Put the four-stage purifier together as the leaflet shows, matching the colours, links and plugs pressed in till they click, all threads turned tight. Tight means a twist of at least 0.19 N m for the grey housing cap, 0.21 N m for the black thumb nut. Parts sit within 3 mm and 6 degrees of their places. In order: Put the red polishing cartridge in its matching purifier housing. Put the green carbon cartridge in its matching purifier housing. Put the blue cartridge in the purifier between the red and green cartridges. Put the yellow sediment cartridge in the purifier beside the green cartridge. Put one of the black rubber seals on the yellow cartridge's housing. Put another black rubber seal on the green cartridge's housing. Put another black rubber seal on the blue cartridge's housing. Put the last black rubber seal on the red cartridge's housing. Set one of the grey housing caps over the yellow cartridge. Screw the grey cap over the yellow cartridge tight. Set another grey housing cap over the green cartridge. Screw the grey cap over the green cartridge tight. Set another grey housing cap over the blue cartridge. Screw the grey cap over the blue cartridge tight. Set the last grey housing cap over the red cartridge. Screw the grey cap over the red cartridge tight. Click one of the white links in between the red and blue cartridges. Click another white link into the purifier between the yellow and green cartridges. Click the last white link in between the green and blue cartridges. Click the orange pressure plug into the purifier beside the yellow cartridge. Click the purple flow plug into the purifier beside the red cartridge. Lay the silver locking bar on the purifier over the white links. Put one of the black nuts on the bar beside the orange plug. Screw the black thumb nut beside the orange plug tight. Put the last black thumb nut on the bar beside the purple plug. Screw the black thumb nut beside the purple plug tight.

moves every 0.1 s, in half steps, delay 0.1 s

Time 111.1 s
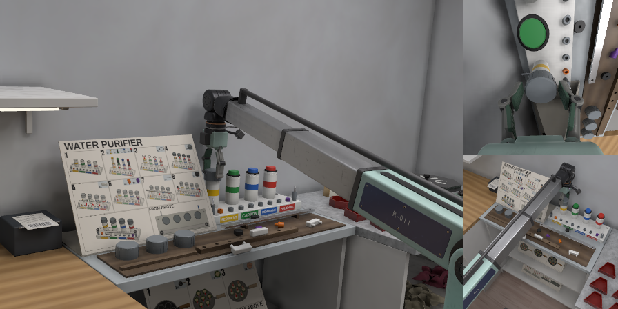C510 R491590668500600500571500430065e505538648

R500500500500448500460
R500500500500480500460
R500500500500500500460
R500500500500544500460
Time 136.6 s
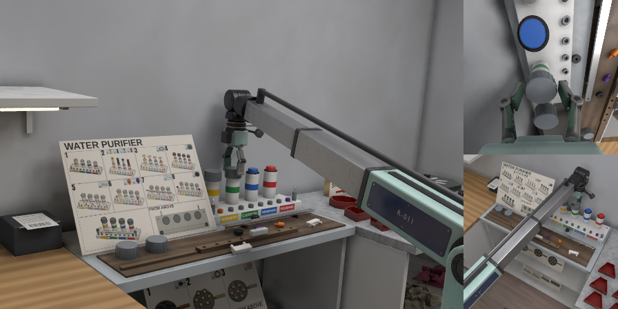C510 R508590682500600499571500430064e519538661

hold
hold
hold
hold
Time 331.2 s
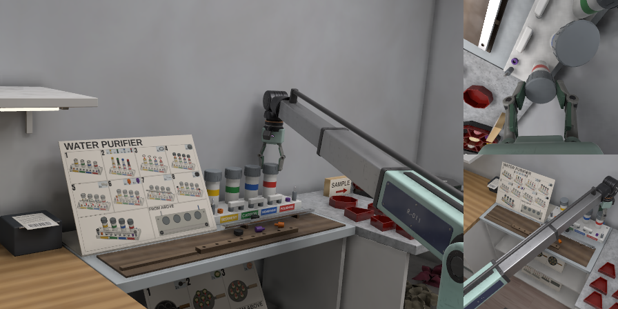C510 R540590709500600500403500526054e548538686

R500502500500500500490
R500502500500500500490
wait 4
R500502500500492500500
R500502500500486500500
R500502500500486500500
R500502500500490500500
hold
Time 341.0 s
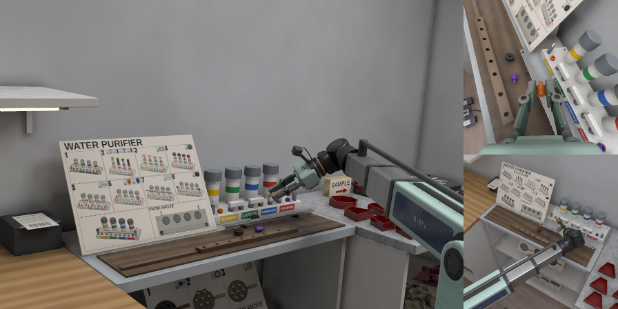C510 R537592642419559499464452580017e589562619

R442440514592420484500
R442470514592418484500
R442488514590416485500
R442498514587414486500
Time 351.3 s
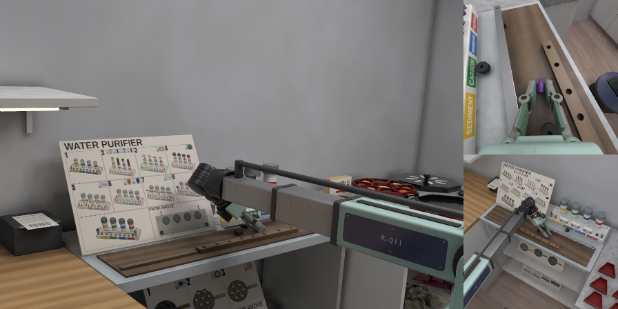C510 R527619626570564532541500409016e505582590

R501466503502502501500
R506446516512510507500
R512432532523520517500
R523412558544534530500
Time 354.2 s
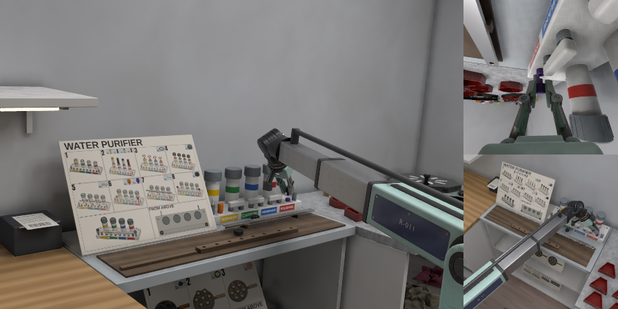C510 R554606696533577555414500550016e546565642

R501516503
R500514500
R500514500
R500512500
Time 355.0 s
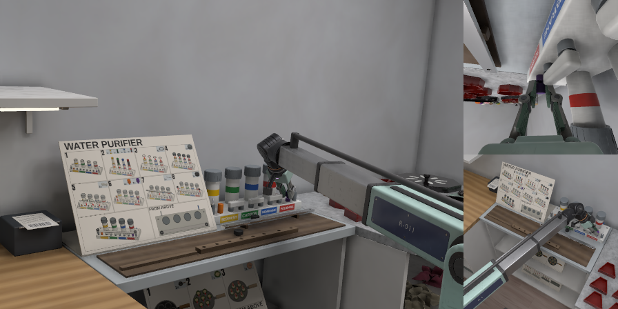C510 R555610696533576556414500550016e546568642

R500506500
R500512500
R500518500
R500522500
R500526500
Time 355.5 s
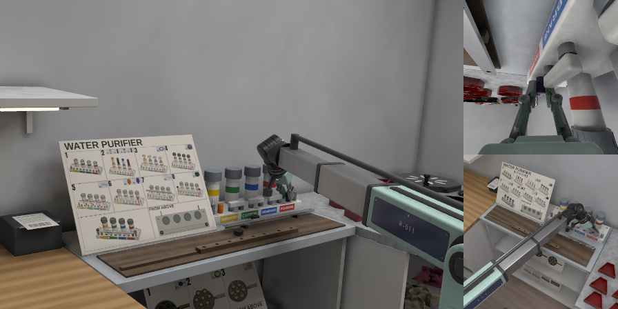C510 R555611696533576556413500550016e546570642

R500530500
R500532500
hold
hold
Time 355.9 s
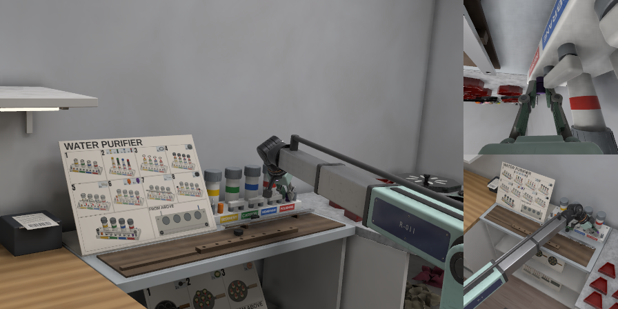C510 R555611696533575557414499550016e546570642

R500518500
R500506500
R500498500
R500494500
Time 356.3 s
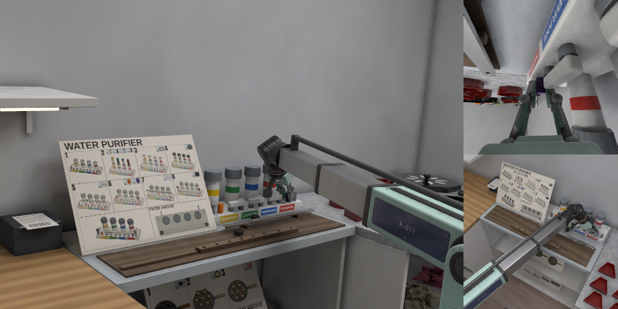C510 R555612696532576556414500550016e546570642

hold
hold
R498496499500500500511
R498500499
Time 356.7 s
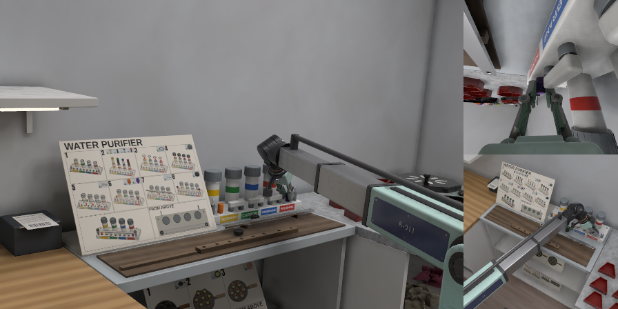C510 R555611696532577555414500550016e546569642

hold
hold
hold
hold
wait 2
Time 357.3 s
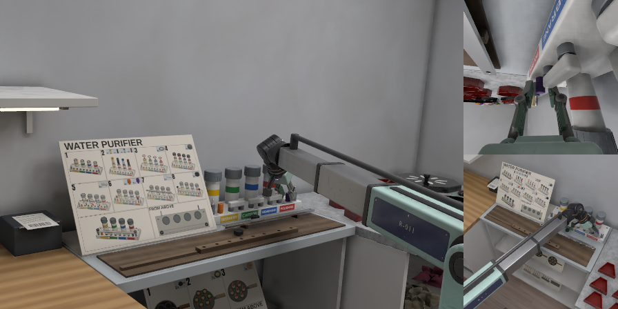C510 R554611696532577555414500550028e546569642

hold
R501476498
R499452493498500504500
R489438469491506511500
R479442438480512522505
R462464398465520535500
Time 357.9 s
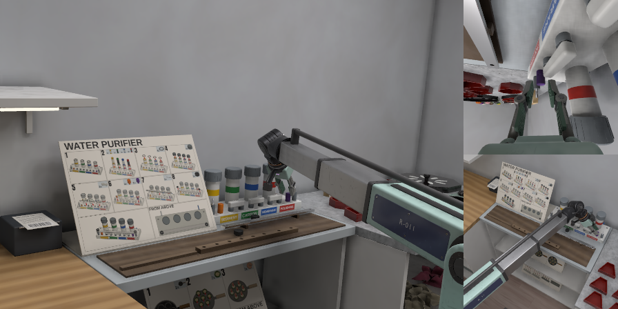C510 R554604694531579553414499552028e546560641

R449482367452528545500
R441496345444532548500
R441502341441534546500
R448514359446532540500
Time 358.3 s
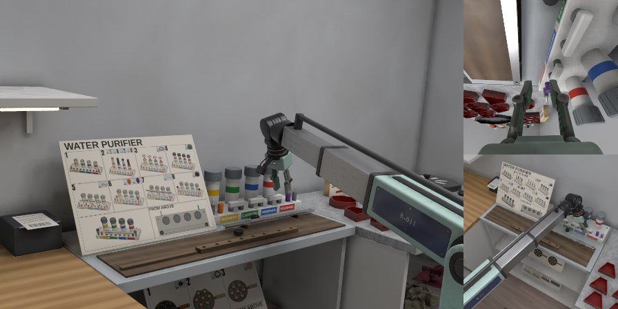C510 R546601672516595527424494565033e547550634

R458524386454526530500
R471538426470518519500
R483544460482510512500
R492536483
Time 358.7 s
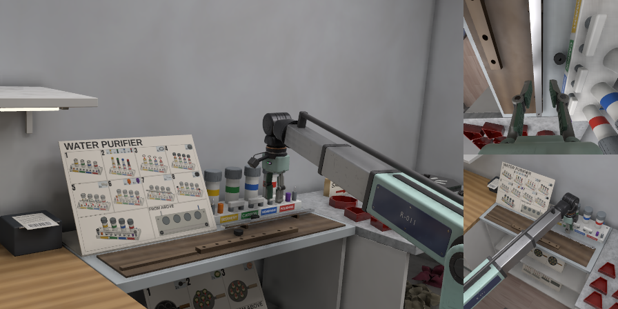C510 R539605655502600503435499576033e549553631

hold
hold
hold
hold
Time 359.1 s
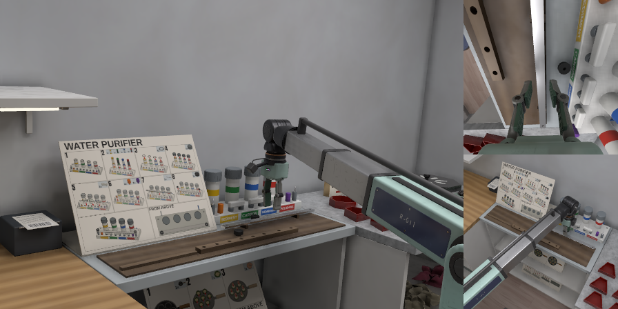C510 R539609653500600500436500577033e549555631

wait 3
R500514500
R500528500
R500540500
R500544500
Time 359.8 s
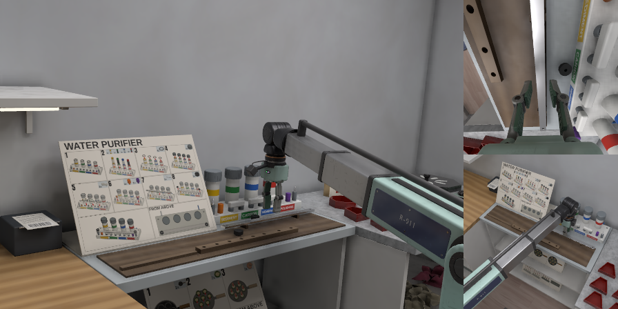C510 R539612653500600500436500577033e549558631

R500540500
R500534500
R500522500
hold
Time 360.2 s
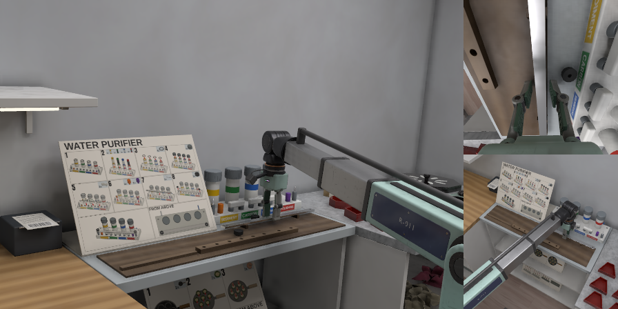C510 R539618653500600500436500577033e549564631

hold
hold
R500500500500500500468
hold
hold
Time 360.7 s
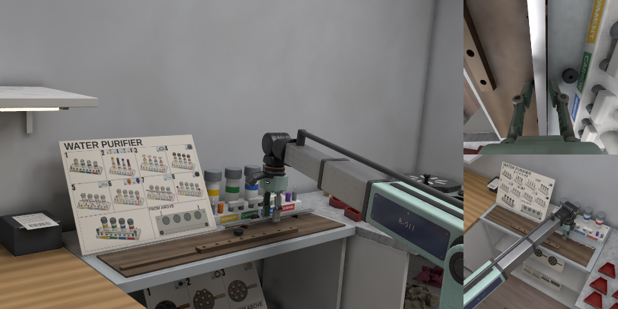C510 R539619653500600500436500577029e549564631

hold
hold
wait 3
R500474500
R498446505
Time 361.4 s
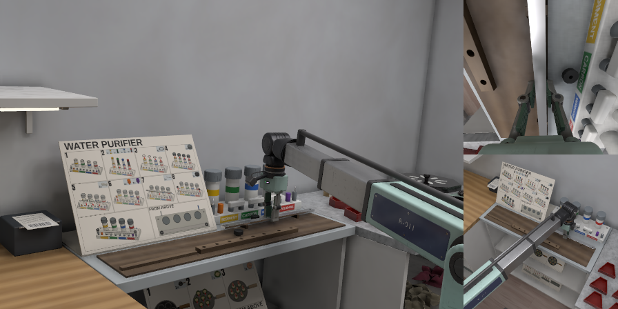C510 R539619653500600500436500577019e549564631

R485414529
R472402555
R455420587
R446446603
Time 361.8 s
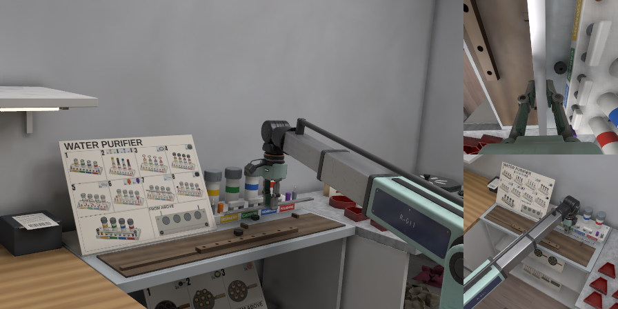C510 R536605659500600500436500577019e545551638

R450474594
R462488573
R478494541
hold
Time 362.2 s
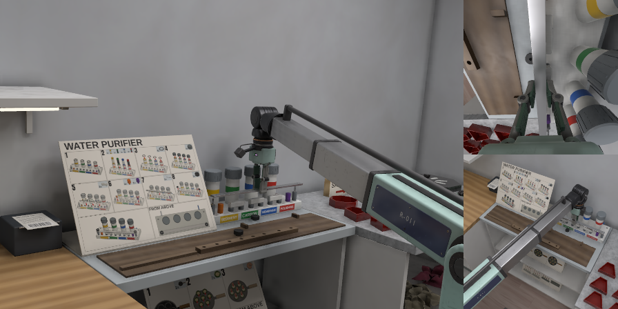C510 R528601673500600500436500577019e538548652

hold
hold
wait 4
R500506500
R500512500
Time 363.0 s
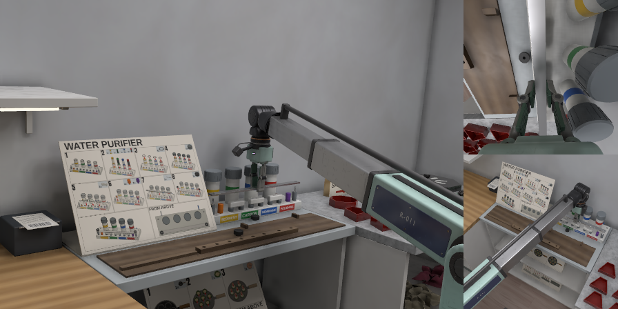C510 R527601675500600500436500577019e538548652

R500516500
R500516500
R500514500
R500512500
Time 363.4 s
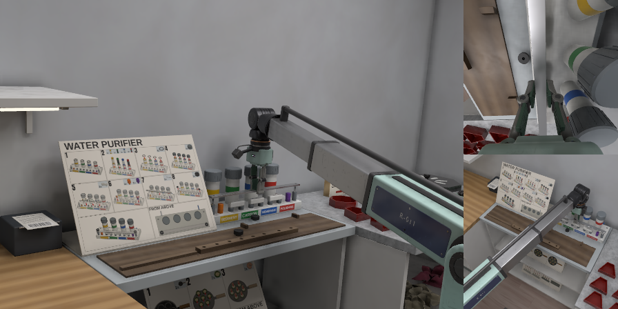C510 R527603675500600500436500577019e538550652

hold
hold
hold
hold
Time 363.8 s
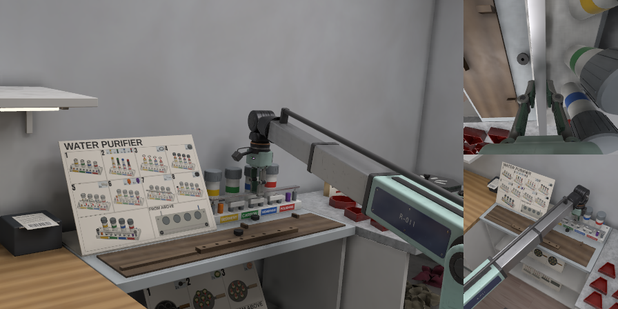C510 R527604675500600500436500577019e538551652

R500506500
R500512500
R500520500
R500520500
R500516500
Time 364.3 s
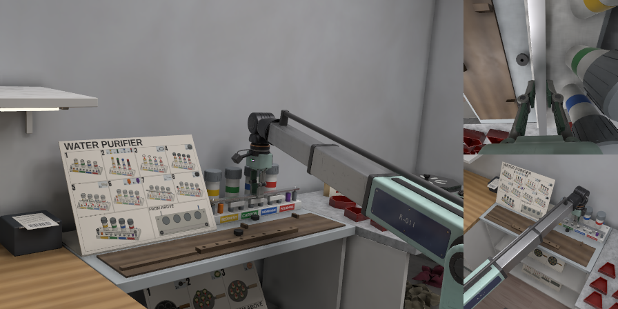C510 R527607675500600500436500577019e538554652

hold
hold
hold
R500500500500500500513
hold
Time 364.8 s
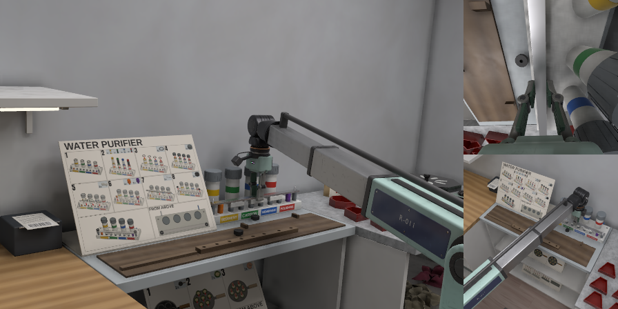C510 R527608675500600500436500577019e538554652

hold
hold
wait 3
R501478498500498500500
R501460498500492500500
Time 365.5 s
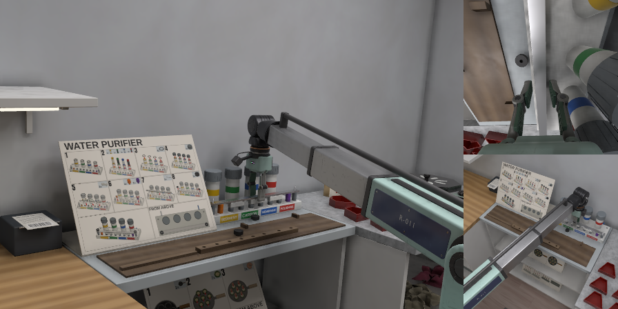C510 R527608675500600500436500577032e538554652

R500460489504470502500
R502474481508444506500
R500494470515414506500
R503502464519394506508
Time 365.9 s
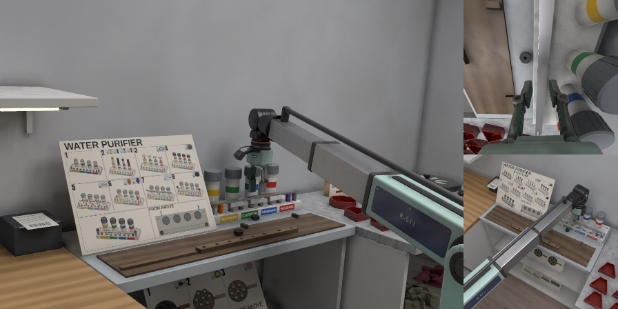C510 R528602673498600502422497563032e540549648

R502508460523382503500
R501508459525376502500
R501510459529374499500
R501510459531378498500
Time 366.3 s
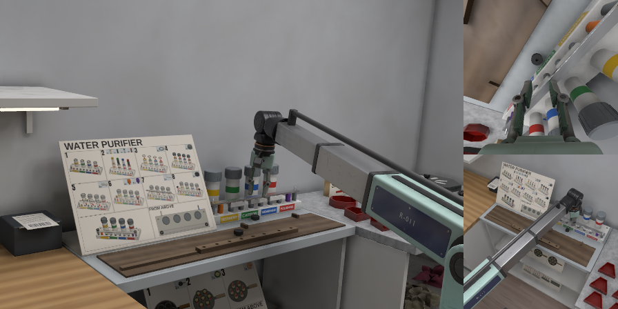C510 R528603666491599512400491500032e544551636

R501520463530392496500
R502530470527412494500
R502542481518442495500
R500546489510468498500
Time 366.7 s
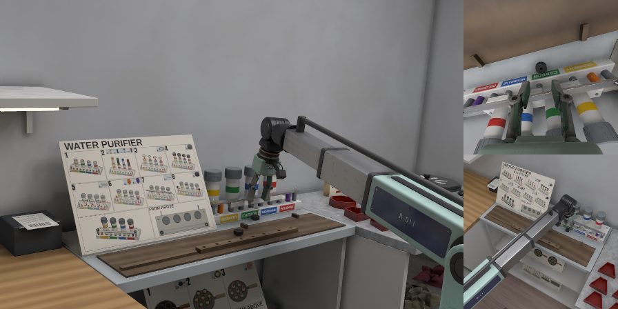C510 R528607660483597520418498443040e549557626

R500534496
hold
hold
hold
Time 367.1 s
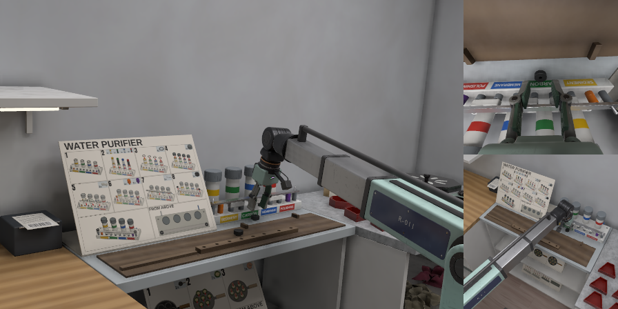C510 R528612660482596521424500435040e549561625

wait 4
R499518502
R499534502
R499544502
R500540500
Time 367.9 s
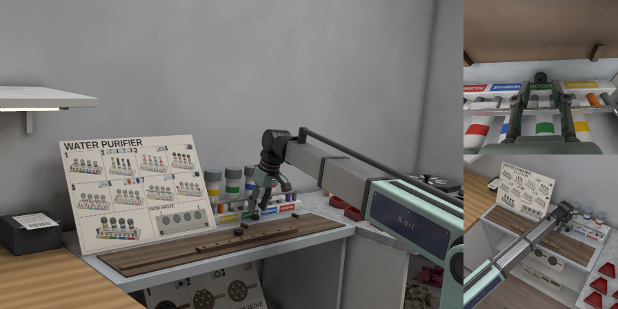C510 R528616660482596521424500436040e549564626

R500528500
hold
hold
hold
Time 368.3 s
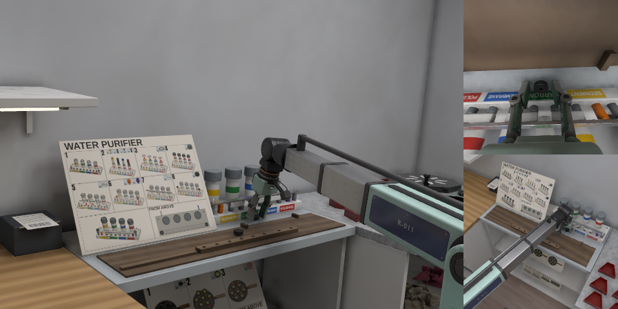C510 R528620660482596521424500436040e549567626

R500500500501500498460
hold
hold
hold
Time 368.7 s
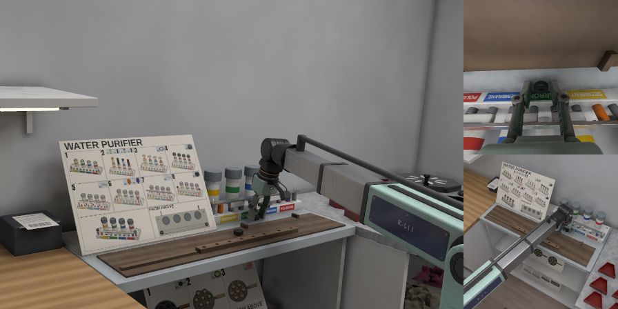C510 R528620660483596521424501436027e549567625

hold
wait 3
R500478500500498500500
R496458498499492497500
R484436493497468492500
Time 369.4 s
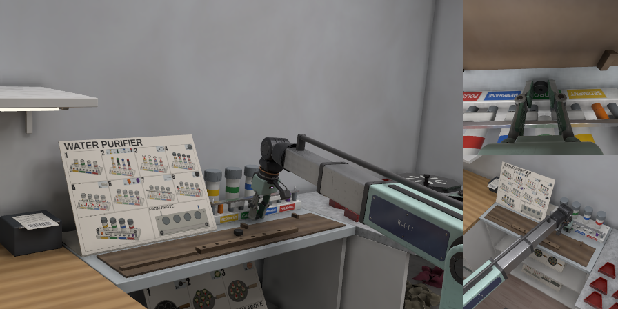C510 R528617660483596521424501435027e549565625

R470428489496440483500
R454424484496410479500
R444424482494390478500
R439438480494380480500
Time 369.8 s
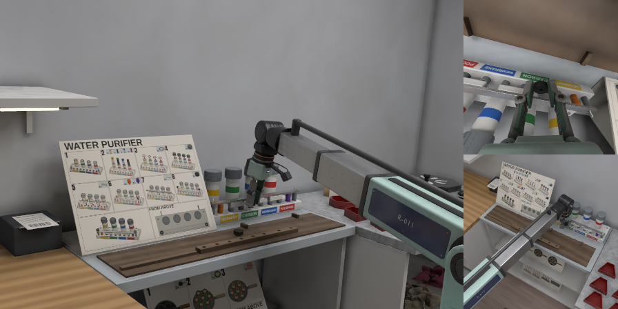C510 R521605657486598512459505409027e541553629

R439456480490376483500
R440474478489374486500
R438484477487374490500
R440490478486372496500
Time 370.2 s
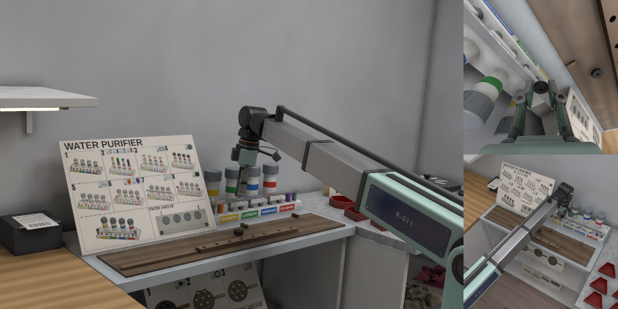C510 R511599654491600498529500404027e529547634

R438492477485372500500
R437494479482374505500
R439494480481376509500
R443494481479382513500
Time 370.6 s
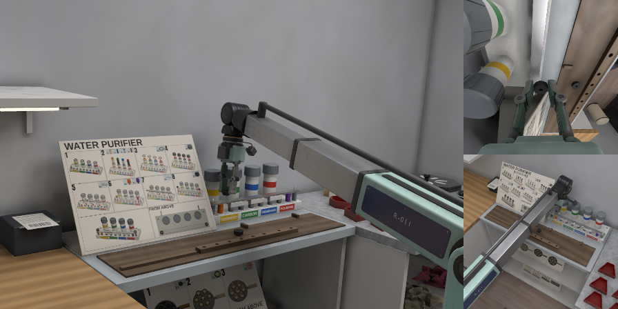C510 R501598650497599484585494448027e516546639

R447492481481394514500
R460494487484418512500
R472496490489442510500
R485498494492468508500
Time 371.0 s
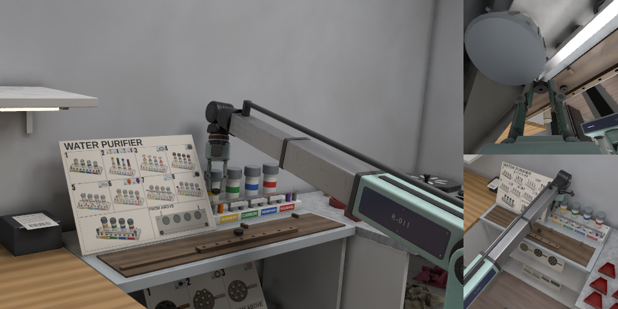C510 R494597648501596473600498498027e507546643

hold
hold
hold
hold
hold
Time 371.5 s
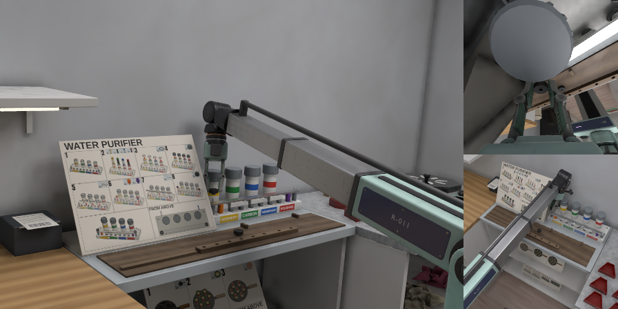C510 R493597647501596472600500504027e506546643

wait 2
R499506502
R499512502503498499500
R500518500
R500518500
R500516500500500500500
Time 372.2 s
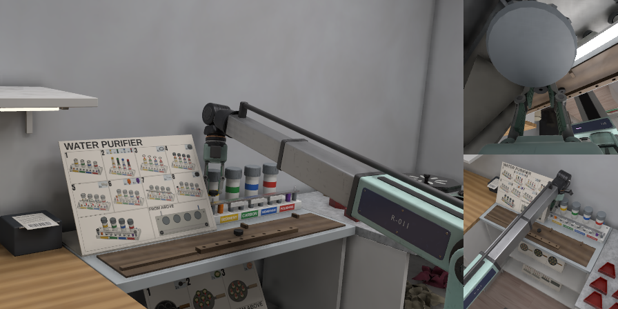C510 R493599648502596473600500505027e506548643

R500514500
hold
hold
hold
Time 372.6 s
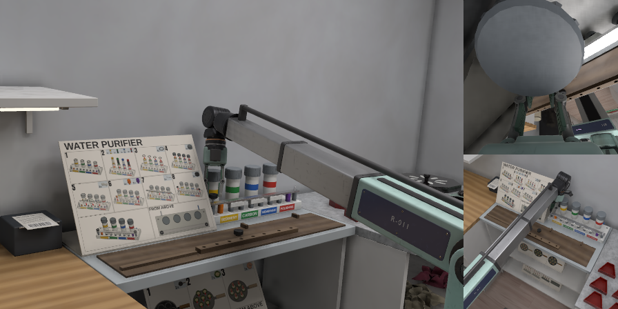C510 R493601648502596473600500505027e506550643

hold
R500504500
R500508500
R500512500
R500512500
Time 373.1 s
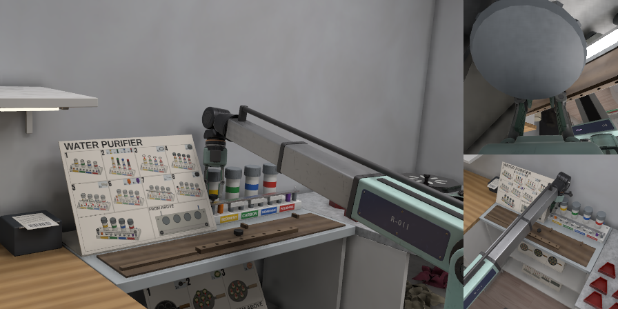C510 R493602648502596473600500505027e506551643

R500508500
hold
hold
R502502501500544500500
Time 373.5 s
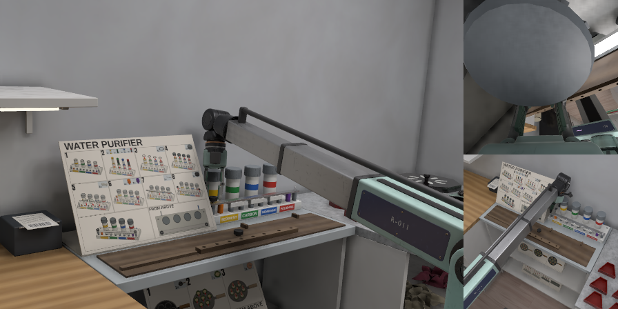C510 R493603647502596473600500505027e506552643

R504502500500588500500
R507502499500624500500
R508502497500634500500
R506502496500638500500
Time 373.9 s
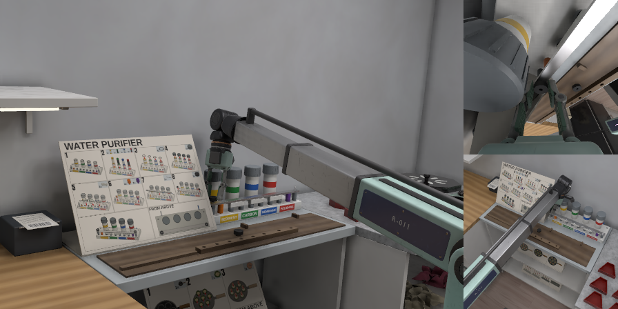C510 R494603647487596476587500450027e515552640

R506502496500638500500
R505502493500640500500
R502502495500632500500
R502502496500596500500
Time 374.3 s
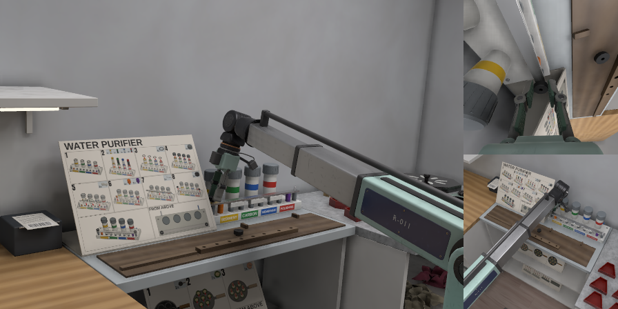C510 R494603646474596493526500403027e523552630

R501502498500552500510
R500502500500520500507
R500502500500498500500
R499498502500458500500
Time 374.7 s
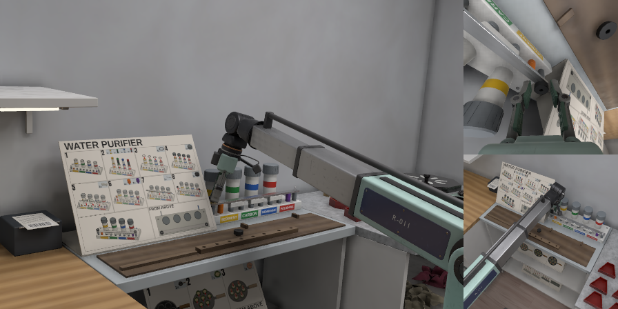C510 R495603646473596499504500400034e524552626

R500496504500412500500
R499496508500380500500
R497498507500366500500
R493500506500364500500
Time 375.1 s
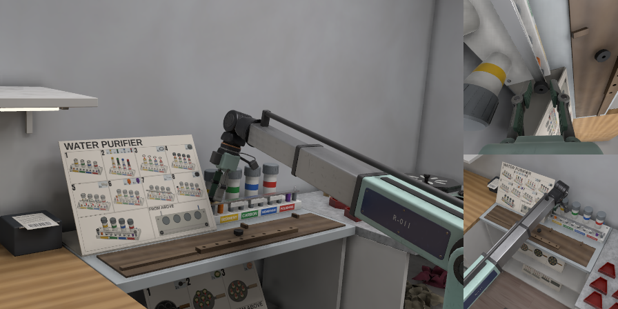C510 R494603647478596485557500418034e520551635

R494500504498362499500
R492500503498362499500
R492500503498370499500
R495500502500406500500
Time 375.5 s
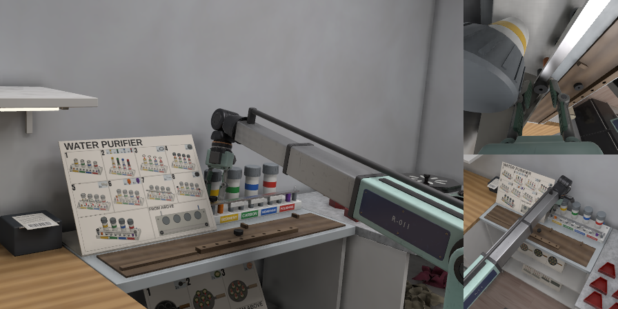C510 R493603648495596473598500482034e510551642

R497500501500448500466
hold
R500498500500500500500
R503500499500542500500
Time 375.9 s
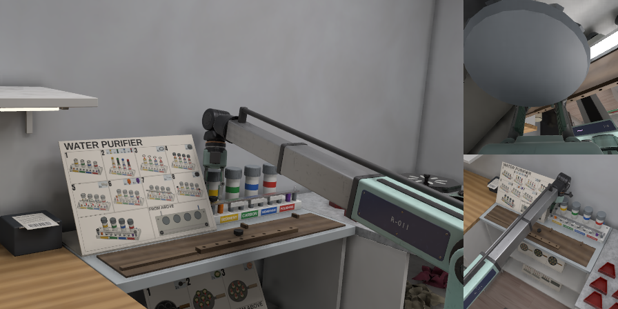C510 R493603648501596473600500504027e506551643

R505500498500586500500
R508500497500620500500
R508500497500632500500
R507500494500636500500
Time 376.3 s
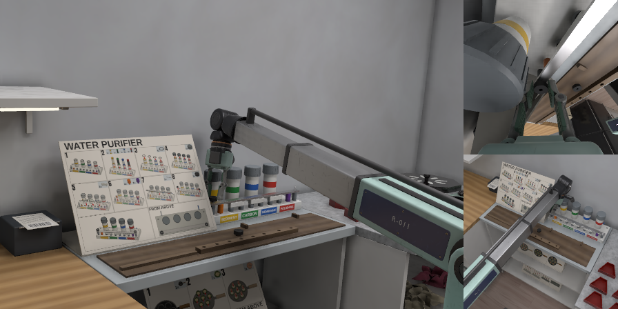C510 R494603647487596476587500450027e515551640

R505500493500638500500
R503500493500638500500
R501500492500630500500
R501500494499594502500
